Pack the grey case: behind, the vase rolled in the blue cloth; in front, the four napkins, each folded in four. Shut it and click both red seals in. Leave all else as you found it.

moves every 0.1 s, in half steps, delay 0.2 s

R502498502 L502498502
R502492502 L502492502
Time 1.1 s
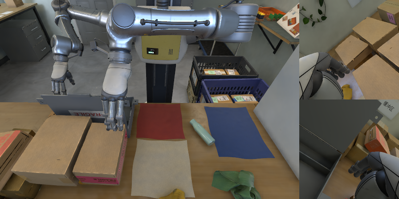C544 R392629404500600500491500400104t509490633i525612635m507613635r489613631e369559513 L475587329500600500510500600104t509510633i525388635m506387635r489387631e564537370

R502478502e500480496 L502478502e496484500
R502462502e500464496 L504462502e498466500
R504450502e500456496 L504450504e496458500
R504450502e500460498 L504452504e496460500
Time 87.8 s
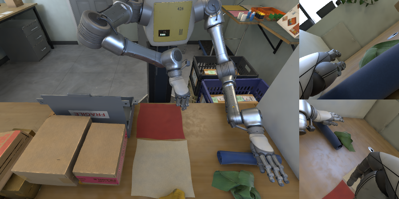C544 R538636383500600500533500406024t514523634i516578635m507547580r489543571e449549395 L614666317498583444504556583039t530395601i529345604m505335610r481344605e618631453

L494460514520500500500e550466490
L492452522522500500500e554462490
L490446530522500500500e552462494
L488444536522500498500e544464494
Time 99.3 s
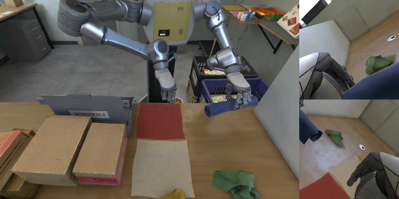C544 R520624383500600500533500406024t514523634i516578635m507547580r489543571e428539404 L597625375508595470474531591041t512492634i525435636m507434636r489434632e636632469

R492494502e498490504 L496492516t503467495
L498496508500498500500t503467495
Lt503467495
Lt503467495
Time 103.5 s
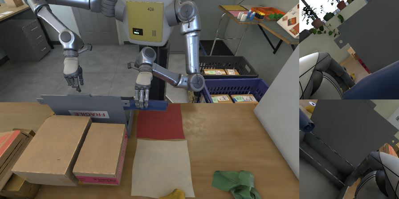C544 R406623405500600499508499400024t514523634i516578635m507547580r489543571e348534491 L486624372498590457505543590041t512492634i525435636m507435636r489434632e559637430

R424502516496486498500 L416502507496500500500t503467495e430492488
R426502516496486500500 L416504507496500502500t503467495e430488488
R432502516496486500500 L418502505494500502500t503467495e432488492
R440502514496484500500 L422504504t503467495e434486496
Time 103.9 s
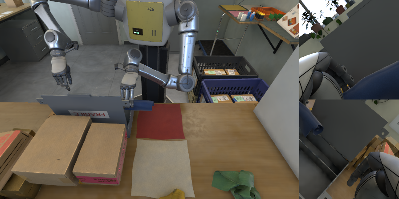C544 R389624409502600496519496402024t514523634i516578635m507547580r489543571e346532505 L468625373498589454505546589041t512492634i525435636m507435636r489434632e544636428

R446504512496486500500 L430504502496500502500t503467495e440486498
R458504508496488500500 L442506500496500502500t503467495e452488500
R468504506496488500500 L452508498496500502500t503467495e460488500
R476502504496490500500 L462512494t503467495
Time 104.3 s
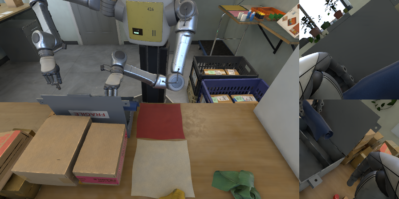C544 R376625411502600493530492405024t514523634i516578635m507547580r489543571e346529510 L451626374498587451504549587041t512492634i525435636m507435636r489434632e531633428

R482502504496494498500 L466514490t503467495
R486504504496496498500 L470518484t503467495
R488506504496496500500 L474520480t503467495
R492506504496498500500 L482522480500500500500t503467495
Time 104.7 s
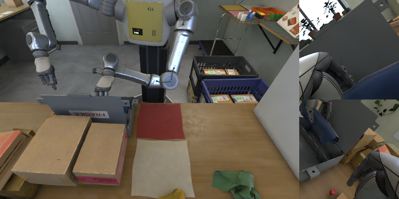C544 R371626412504599490536489407024t514523634i516578635m507547580r489543571e347528510 L442630372498587450504550587041t512492634i525435636m507435636r489434632e525631428

R496504504498498498500 L488518480t503467495
R500500502498498498500 L494514484t503467495
R502500500498498500500 L498508490t503467495
R502500502 Lt503467495
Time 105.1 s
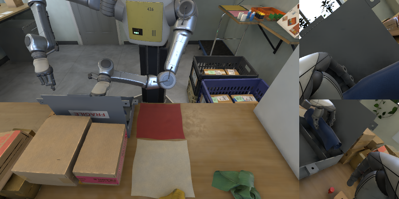C544 R368628412505599488538487408024t514523634i516578635m507547580r489543571e346529511 L438635367498587450504550587041t512492634i525435636m507435636r489434632e523630428

Lt503467495
L502498502t503467495
Lt503467495
Lt503467495
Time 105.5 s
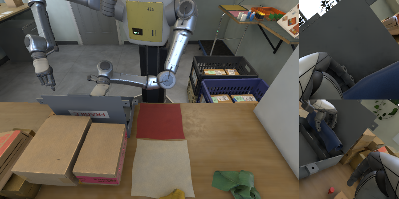C544 R368628412505599487538486409024t514523634i516578635m507547580r489543571e346530511 L438636366498587450504550587041t512492634i525435636m507435636r489434632e523630428

Lt503467495
R504498502 L504496502t503467495
R506496500 Lt503467495
Lt503467495
Lt503467495
Lt503467495
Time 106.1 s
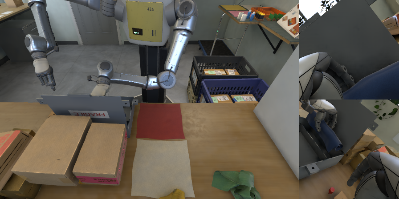C544 R369628412505599487538486409024t514523634i516578635m507547580r489543571e346530511 L438636366498587450504550587041t512492634i525435636m507435636r489434632e523630428

Lt503467495
L502498500498500500500t503467495
L502498500496500500500t503467495
L504498500494500500500t503467495
L504500498492500500500t503467495
L504502496490500502500t503467495
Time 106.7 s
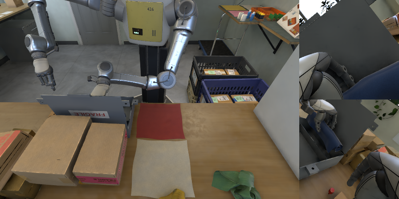C544 R369628412505599487538486409024t514523634i516578635m507547580r489543571e346530511 L438636366498586449504551586041t512492634i525435636m507435636r489434632e524630428

L502504498488500502500t503467495
L502506500490500500500t503467495
L504508500492500500500t503467495e504498494
L502510500t503467495
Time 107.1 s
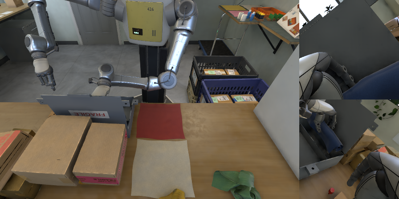C544 R369628412505599487538486409024t514523634i516578635m507547580r489543571e346530511 L438637365498582442503558582041t512492634i525435636m507435636r489434632e525631428

L502510502t503467495
L502514502t503467495
L502518502t503467495
L502520502t503467495
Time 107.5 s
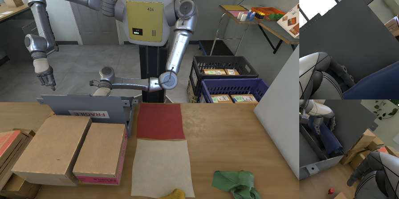C544 R369628412505599487538486409024t514523634i516578635m507547580r489543571e346530511 L438640364498580440504560580041t512492634i525435636m507435636r489434632e526631428

L504518502t503467495
L504516502t503467495
L502512502t503467495
Lt503467495
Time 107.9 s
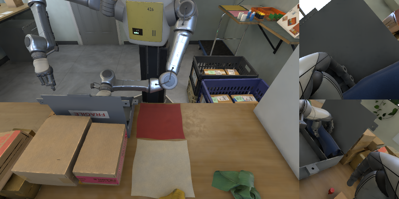C544 R369628412505599487538486409024t514523634i516578635m507547580r489543571e346530511 L438644364498580440504560580041t512492634i525435636m507435636r489434632e527633429

Lt503467495
Lt503467495
L502498502t503467495
L502498502498500500500t503467495
Lt503467495
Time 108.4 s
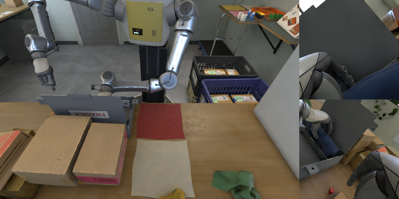C544 R369628412505599487538486409024t514523634i516578635m507547580r489543571e346530511 L438646364498580440504560580041t512492634i525435636m507435636r489434632e527633429

Lt503467495
Lt503467495
Lt503467495
Lt503467495
Lt503467495
Lt503467495
Lt503467495
Lt503467495
Lt503467495
Lt503467495
L502498502502500500500t503467495
L504498502504500500500t503467495
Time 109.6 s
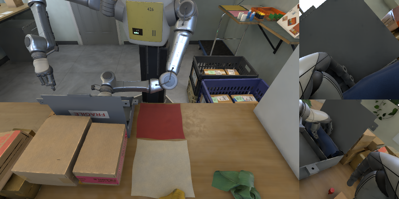C544 R369628412505599487538486409024t514523634i516578635m507547580r489543571e346530511 L438646364498580440504560580041t512492634i525435636m507435636r489434632e527633429

L504500504506500500500t503467495
L502502506510500502500t503467495
L502504506514500502500t503467495
L502504504516500500500t503467495
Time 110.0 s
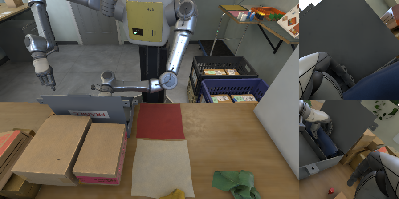C544 R369628412505599487538486409024t514523634i516578635m507547580r489543571e346530511 L438647365498583444503556583041t512492634i525435636m507435636r489434632e526633430

L504504504516500498500t503467495
L504504506518500498500t503467495e492494498
L504504506518500500500t503467495
L502502506518500500500t503467495
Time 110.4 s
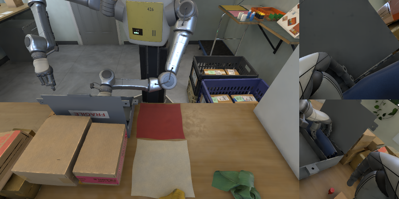C544 R369628412505599487538486409024t514523634i516578635m507547580r489543571e346530511 L438649366498589455504545589041t512492634i525435636m507435636r489434632e525633430

L502504506518500500500t503467495
R502498502 L502502506518500500500t503467495
L502502506516500500500t503467495
L502500506514500500500t503467495
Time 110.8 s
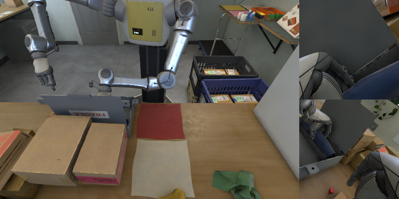C544 R369628412505599487538486409024t514523634i516578635m507547580r489543571e346530511 L438650367499595467504533594041t512492634i525435636m507435636r489434632e523633431

L502498504512500500500t503467495
L502498504510500500500t503467495
L502498504506500500500t503467495
Lt503467495i498517494
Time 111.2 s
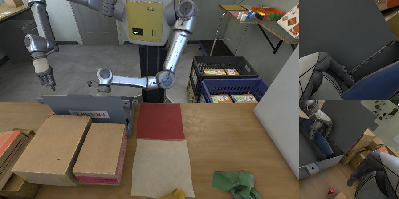C544 R369628412505599487538486409024t514523634i516578635m507547580r489543571e346530511 L438651368499597476504524597041t512492634i525434636m507434636r489434632e522632431

Lt503467495
Lt503467495r500505498
Lt503467495
Lt503467495
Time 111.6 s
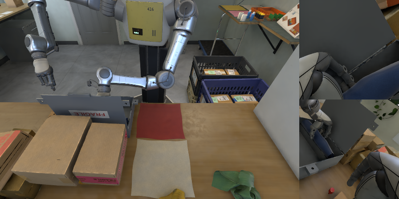C544 R369628412505599487538486409024t514523634i516578635m507547580r489543571e346530511 L438651368499597477504523597041t512492634i526434636m507434636r489434632e521632431

Lt503467495
Lt503467495
Lt503467495
Lt503467495
Lt503467495
Lt503467495
Lt503467495
Lt503467495
Lt503468495r500505498
Lt503468496
L502498504t503469496i497515495m499509497r500504498
Lt503473498i498506497m499503498r500499499
Lt503479500i499497499m499495499r500494499
L504498502t503482500i499493499m500493499r500493500
Lt503482500
Lt503482499i499499499m500499499r500498500
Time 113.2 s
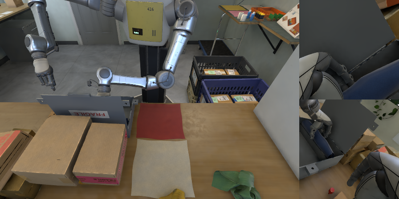C544 R369628412505599487538486409024t514523634i516578635m507547580r489543571e346530511 L438651369499597477504523597042t512486635i525428636m506428636r489428632e522632431

Lt502487498i500507498m500504498r500503499
Lt502483497i499512498m500508498r500508499
L502498502t502482496r500509499
L502498506t502489498i500503499m500502499r500502499
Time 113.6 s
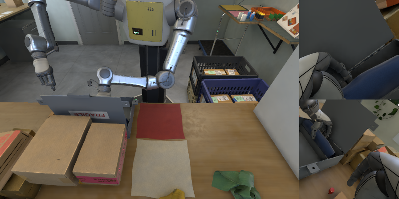C544 R369628412505599487538486409024t514523634i516578635m507547580r489543571e346530511 L439651369499597477504523597042t513482635i525423636m507423636r489424632e522632431

L502498512t502486498i500503499m500502499
L502498514t502487499i500502499m500501499
L502498512t501492499i499504499m500503499r500501500
Lt502484497i499509498m499506498r500503499
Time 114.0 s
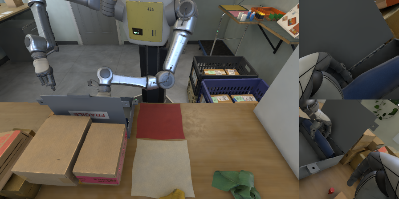C544 R369628412505599487538486409024t514523634i516578635m507547580r489543571e346530511 L439651370499597477504523597043t513482635i525423636m507423636r489424632e522633432

Lt502476495i499514497m499509498
Lt503472494i499516496m500510497r500504499
Lt503473494
Lt503473494
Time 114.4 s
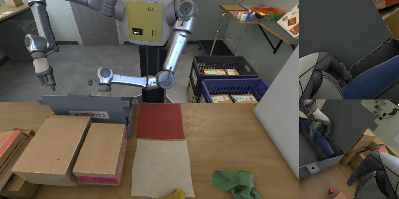C544 R369628412505599487538486409024t514523634i516578635m507547580r489543571e346530511 L439651371499597477504523597042t513481634i525423636m506423636r489424631e522633432

Lt502477495i498513497m499508498r500503499
L502500504t502480496i498512497m499507498
Lt502482497i499510498m499506498r500502500
L504500504t501488499i500506499m500503499r500501500
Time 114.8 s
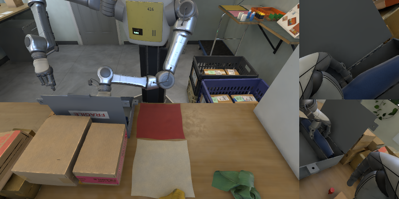C544 R369628412505599487538486409024t514523634i516578635m507547580r489543571e346530511 L439651371499597477504523597042t513481634i525423636m507423636r489424631e522633432

L504500504t501495499i500500499m500499499r500497500
L504502504498500500500t501495500r500498500
L502502504t500498500i499498500m500497500r500496500
L502502502t500498500m500499500
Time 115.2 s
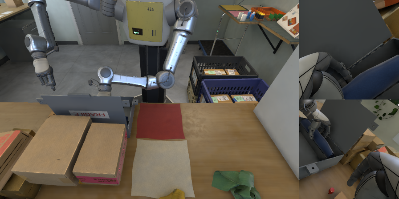C544 R369628412505599487538486409024t514523634i516578635m507547580r489543571e346530511 L439652371499597477504523597043t513481634i525421636m507421636r489421631e522634433

L502504502498500500500t500500499i500498500m500497500r500497500
L502504502496500500500t500499499i500501499m500500499r500500499
L502504504494500500500t500502500i500499499m500498499r500498500
L502504504494500500500r500499500
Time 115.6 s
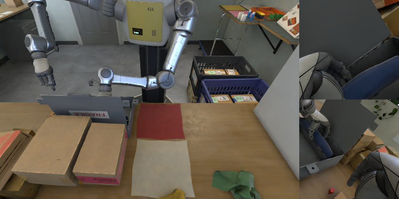C544 R369628412505599487538486409024t514523634i516578635m507547580r489543571e346530511 L439653371499597475504525597046t514479634i525417636m507417636r489418632e523634433

L504506504496500502500t499504500i500498500m500497500r500497500
L504508502496500502500t500502500i499500500m500499500e506500496
L502508502494500500500t500502500i500499500m499498500r500498500
L502508502494500500500i501500500m499500500r500499500
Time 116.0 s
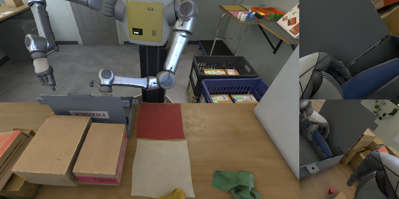C544 R369628412505599487538486409024t514523634i516578635m507547580r489543571e346530511 L439655372499596472504528596051t513482634i525415635m507414635r489415631e524635434

L502510502494500500500t500502500i501499500m500499500r500499500
L502510500494500500500m501500500
L502506500494500500500
hold
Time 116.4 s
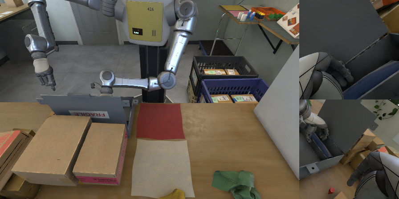C544 R369628412505599487538486409024t514523634i516578635m507547580r489543571e346530511 L439657372499595467504533594053t513484634i525414635m506414635r489414631e525635434

hold
hold
L502494502
R504496502500502500500 L502490502
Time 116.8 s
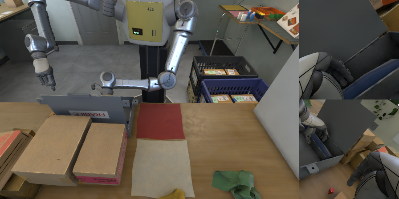C544 R369628412505599487538486409024t514523634i516578635m507547580r489543571e346530511 L439658371499594466504534594054t513484634i525414635m507414635r489413631e525635434

R506496502502502500500 L502482502
R508496500502502502500 L504476502
R510494498502504502500 L504470502
R512494500 L504466504
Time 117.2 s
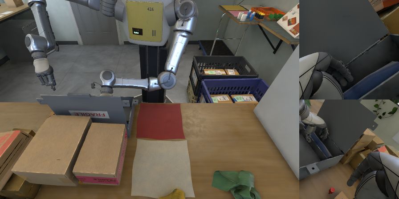C544 R370628412505599488537487408024t514523634i516578635m507547580r489543571e346530511 L439654371499594466504534594054t513484634i525414635m507414635r489413631e525635434

R514494498502504500500 L502464504
R518494496504506502500 L504462504t500501500r500499500
R526494496504504502500 L508458506504504500500e500490486
R534494494504504502500 L516456510508506500500t500501500i500499500m500499500r500499500e506492484
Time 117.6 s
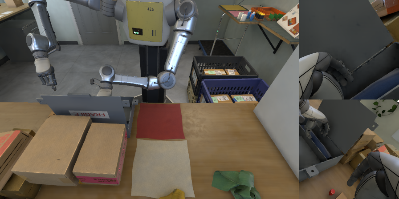C544 R372627411504599490534489406024t514523634i516578635m507547580r489543571e346530510 L439647372499594466504534594054t513484634i525414635m507413635r489413631e524634433

R546494492504504502500 L528452514508508500500t500501500e514496486
R560494490504504502500 L540448518510510500500t500502500i500498500m500498500r500499500
R570492486504504502500 L550448520510510498500
R576494486504504502500 L556454522510510498500r500498500
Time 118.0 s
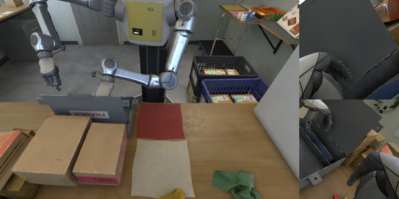C544 R381626409502600493531493405024t514523634i516578635m507547580r489543571e346532507 L445637375497596472510528595057t513486634i525413635m507412635r489412631e527633430

R574496486504502502500 L558464518510512498500t500501500
R570496486504502502500 L560474514510514498500t500501500i500498500m500499500r500498500
R568498486 L562482512510518496500t500501500e556498482
R568498486502498500500 L564486510510522496500t500501500m500499500e578486466
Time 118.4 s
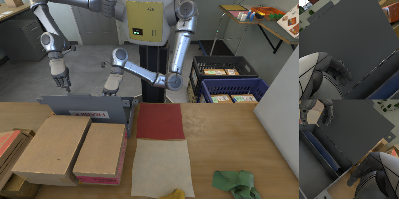C544 R396626406501600497529497404024t514523634i516578635m507547580r489543571e347535498 L456630379495598479519521596059t512487634i525411635m507411635r489410631e535635429

R566498484 L568488508508526496500t500501500m500499500r500499500e582486471
R566498484500498500500 L574490508508526496500t500502500m500498500e580494488
R566498486500498500500 L578492506508524496500i499499500r500499500
R566496486502496500500 L582492505508524494500r500499500
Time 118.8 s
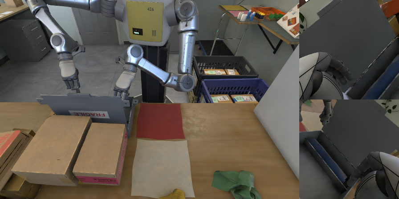C544 R410626402501600498530498405024t514523634i516578635m507547580r489543571e349537487 L471627381495599486537515592062t512488634i525410635m507410635r489409631e552633424

R566498484 L586492503510526494500t500501500i500498500m500499500r500498500
R566498482 L590494501510526496500t500501500
R566498482500498500500e528506440 L594494501508524496500t500502500i500498500m499498500
R566498482e534500438 L596494501508524496500
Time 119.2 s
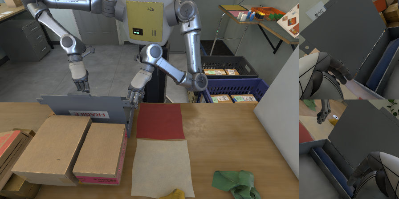C544 R424626398501600499531499405024t514523634i516578635m507547580r489543571e353540475 L489626381497600493555507583065t512489634i525408635m507409635r489407631e571632426

R560498484500498502500e534504442 L590496499508522496500r500499500
R552498486502498502500 L580498498506518498500t500501500i500499500
R538498490 L562498498504514498500r500499500
R526498494 L544498500504510498500
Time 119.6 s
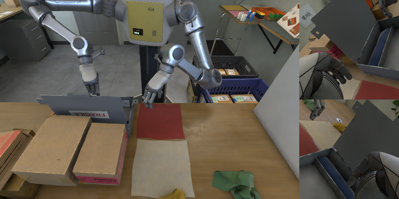C544 R438626393500600500533500406024t514523634i516578635m507547580r489543571e360540463 L510626381499600498569502573068t512491634i525407635m506407635r489406631e590628430

R512498498 L522498500
hold
L500498502
hold
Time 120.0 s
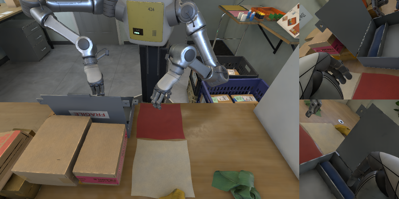C544 R440626393500600500533500406024t514523634i516578635m507547580r489543571e361540460 L514626381500600500571500570068t512491634i525407635m506407635r489406631e596626431

hold
hold
L500500502
L498500502
R498500504
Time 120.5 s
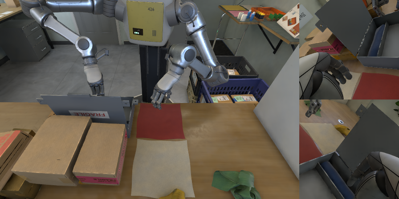C544 R440626393500600500533500406024t514523634i516578635m507547580r489543571e361540460 L514626381500600500571500570068t512491634i525407635m506407635r489406631e596626431

hold
R500498502
hold
B499503505
B497513518
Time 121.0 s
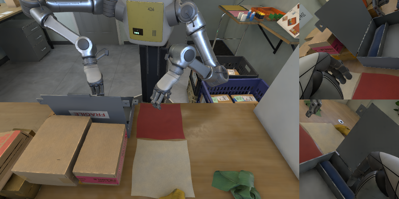C544 R440626393500600500533500406024t514523634i516578635m507547580r489543571e361540460 L514626381500600500571500570068t512491634i525407635m506407635r489406631e595627431

R504498502500498500500 B493525536
B490535550
B488540558
B489540557
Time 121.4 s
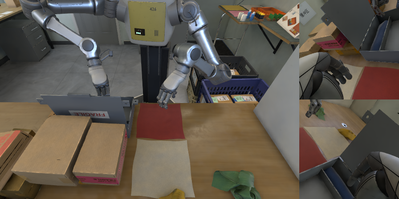C544 R456626388501600500541500409024t514523634i516578635m507547580r489543571e378540447 L531626382501600500566500576068t512491634i525407635m506407635r489406631e614626441

B490534550
B493524535
B497511517
hold
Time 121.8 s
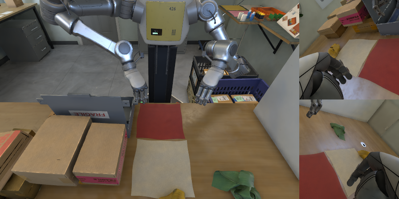C544 R496626384499600500555501416024t514523634i516578635m507547580r489543571e405540430 L571626389499600500553501585068t512491634i525407635m506407635r489406631e639627459

hold
hold
hold
hold
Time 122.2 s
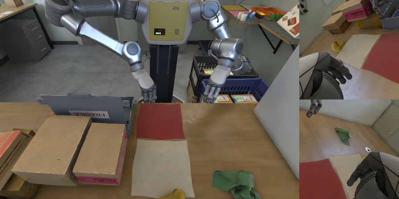C544 R498626383500600500556500417024t514523634i516578635m507547580r489543571e406540429 L572626390500600500552500586068t512491634i525407635m506407635r489406631e640627459

hold
hold
hold
Lt500501500i500499500
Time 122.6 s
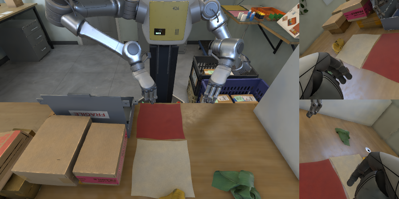C544 R499626384500600500556500417024t514523634i516578635m507547580r489543571e406540429 L574626390500600500551500586068t512491634i525407635m506407635r489406631e640627459

Lt499504500i498495501m500512497r500505499
Lt498510501i495488501m499532482r499525491
Lt497515500i493485500m500540462r500546468
Lt498514499i494488498m501529453r500541450
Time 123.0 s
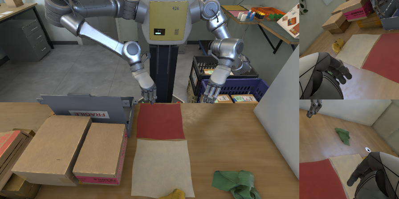C544 R499626384500600500556500417024t514523634i516578635m507547580r489543571e406540429 L573626390500600500551500586069t511494634i523402636m506416632r488410630e640627459

Lr502521457
Lm501503486
Lm500501496r501501493
Lr500499495
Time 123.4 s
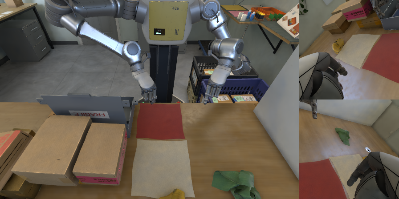C544 R499626384500600500556500417024t514523634i516578635m507547580r489543571e406540429 L573626390500600500551500586074t509510633i517387634m506452583r489457578e640627459

R504500500 L496500504t500499501i500502501m500500499
R514506496500498500500 L490506508500502500500
R526512488 L480512514500506500500t501495501i500503501
R536518482500496500500 L472518518500508500500t500498501i500504501
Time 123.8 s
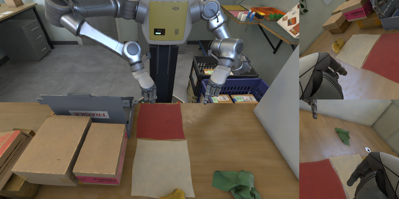C544 R499626383500600500556500417024t514523634i516578635m507547580r489543571e407541428 L573626391500600500552500586073t509510633i516389635m507453581r489456572e639627460

R546524478498494500500 L464524522500508500500t500493502i500510503m500500498r500500499
R552528474498494498500 L458528526498510500500t501498500i500502500m500500499r501500500
R554530472498494498500 L454530528498512502500t501495499i500502499
R552532472498494500500e554528466 L456532526500512502500t501494499i500500499m500500501
